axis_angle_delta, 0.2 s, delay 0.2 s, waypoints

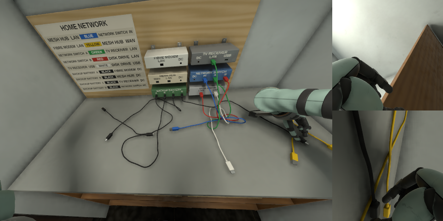R 585 -356 19, -56 -47 -68, 64 -77 0, 16, tips 13 19 104, 13 59 105, 5 36 62. L 536 170 620, 96 -26 12, 28 79 -54, 15, tips 13 -20 104, 13 -59 105, 5 -36 62. Base. Head 17 27. Camera 246 27 414, 66 26 -70, 27 -96 -9

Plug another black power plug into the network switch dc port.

right position: 0.0 0.0 -0.9; rotation: -0.46 -0.88 0.15 0.4; gripper: 1.6; thumb: 0.0 0.0 0.0; index: 0.0 -0.1 0.0; middle: 0.0 0.0 0.0
left position: 0.0 0.0 0.0; rotation: -0.05 0.96 -0.27 0.9; gripper: 1.5; thumb: 0.1 0.1 0.0; index: 0.1 0.0 0.0; middle: 0.0 0.0 0.0
base: 0.0 0.0 0.0
